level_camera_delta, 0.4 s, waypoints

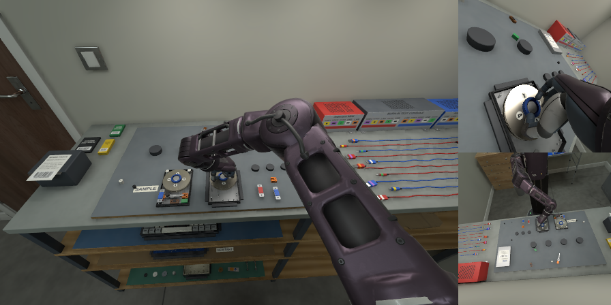R -20 497 415, 0 100 0, 84 0 55, 17, tips 14 18 91, 14 59 91, 6 37 56, -9 35 50, -18 34 45. Base. Camera 1370, 0 68 73, 100 0 0

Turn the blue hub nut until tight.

R499501501500481500503t499497500i500503500r500500501l500500501 B500500500
